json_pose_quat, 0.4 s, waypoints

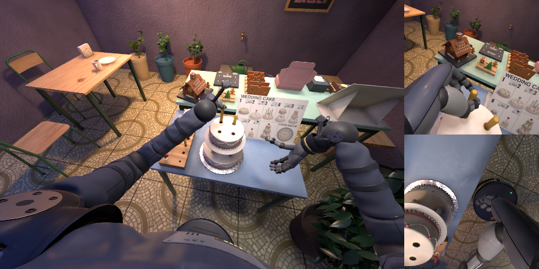R 465 -184 304, 17 86 -48, -18 -45 -88, 96, tips 15 -28 114, 21 121 114, 4 122 116, -13 122 112, -29 118 91. L 629 34 375, 50 -56 -66, -75 -67 0, 3, tips 16 -35 124, 16 -61 125, 6 -44 64, -10 -42 57, -22 -41 52. Base. Head 13 52. Camera 124 17 785, 60 14 -78, 22 -97 0
{"right": {"position": [0.465, -0.184, 0.304], "rotation": [0.512, -0.850, 0.120, -0.026], "gripper": 0.096, "thumb": [0.015, -0.028, 0.114], "index": [0.021, 0.121, 0.114], "middle": [0.004, 0.122, 0.116], "ring": [-0.013, 0.122, 0.112], "little": [-0.029, 0.118, 0.091]}, "left": {"position": [0.629, 0.034, 0.375], "rotation": [0.169, 0.830, -0.372, 0.379], "gripper": 0.003, "thumb": [0.016, -0.035, 0.124], "index": [0.016, -0.061, 0.125], "middle": [0.006, -0.044, 0.064], "ring": [-0.010, -0.042, 0.057], "little": [-0.022, -0.041, 0.052]}, "base": [0.000, 0.000, 0.000], "head": [0.226, 0.902]}

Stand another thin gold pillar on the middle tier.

{"right": {"rotation": [0.515, -0.849, 0.119, -0.027], "index": [0.021, 0.120, 0.115]}, "left": {"position": [0.630, 0.035, 0.365], "rotation": [0.172, 0.827, -0.375, 0.382], "gripper": 0.000, "thumb": [0.017, -0.041, 0.122], "index": [0.016, -0.055, 0.123], "ring": [-0.011, -0.043, 0.057], "little": [-0.021, -0.041, 0.052]}}
